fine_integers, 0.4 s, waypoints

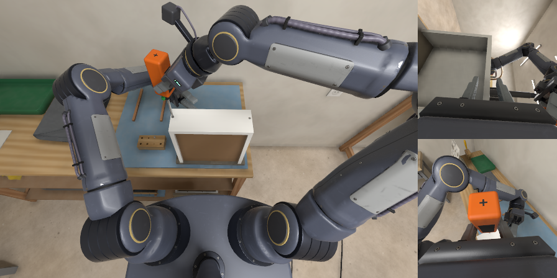R 386 112 432, 28 68 -67, 93 -37 1, 42. L 447 53 274, -70 -71 0, 0 0 100, 40. Base. Head 0 60. Camera 39 0 746, 50 0 -87, 0 -100 0
38621,11215,43211,-20908,-14149,-9315,4170,44738,5299,27411,14831,-6112,-6035,4045,0,0,0,24,10448

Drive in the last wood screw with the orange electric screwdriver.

38642,11124,41934,-21172,-14105,-9080,3166,44760,5317,27404,14826,-6109,-6038,4045,2,-23,-1,31,10445
